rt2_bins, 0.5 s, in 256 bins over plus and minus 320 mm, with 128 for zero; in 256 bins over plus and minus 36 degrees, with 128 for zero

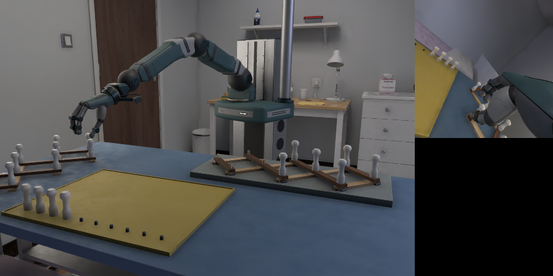R 882 82 908, 39 3 -92, 92 7 39, 33, tips 15 23 124, 24 71 125, 6 71 125. Base. Camera 1359 1112 1127, -68 -70 -22, -72 70 -1

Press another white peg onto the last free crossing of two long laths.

0 128 128 128 129 128 129 167 128 128 128 128 128 128 128 128 128 183 132 156
